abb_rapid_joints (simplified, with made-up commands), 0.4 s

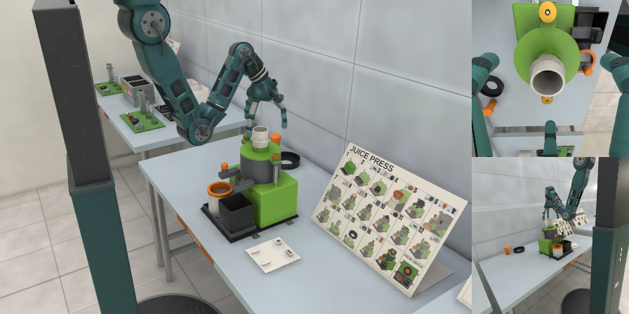R joints -13 15 131 -20 -112 -159, 424 51 341, -4 4 -100, -93 36 5, 140, tips 0 -79 152, 67 39 153, -68 39 153. Torso joints 785. Base. Camera -96 -1051 860, 32 82 -46, 93 -38 -2
MoveAbsJ [-12.9,14.5,131.5,-20.1,-112.2,-158.8], v10, fine, tool0;
g_MoveTo 140.0;
Set_thumb [0.0,-79.0,152.4];
Set_index [67.4,38.9,152.7];
Set_middle [-67.6,39.0,152.9];
Set_torso [785.4];
Set_base [0.0,0.0,0.0];

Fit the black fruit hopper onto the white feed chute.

MoveAbsJ [-13.2,14.7,131.6,-20.3,-112.4,-158.8], v100, fine, tool0;
g_MoveTo 140.2;
Set_thumb [0.0,-78.7,152.6];
Set_index [67.4,39.2,152.7];
Set_middle [-67.5,39.3,152.9];
Set_base [-0.3,0.0,4.8];
